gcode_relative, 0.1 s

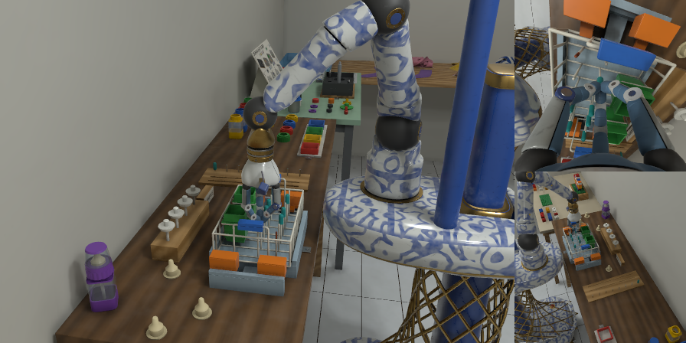R 358 223 127, 0 1 -100, 98 -22 0, 0, tips 0 -7 146, 6 5 147, -5 4 147. Base. Camera 121 1182 686, 23 -88 -41, -97 -24 -1

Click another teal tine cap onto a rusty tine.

G4 P0
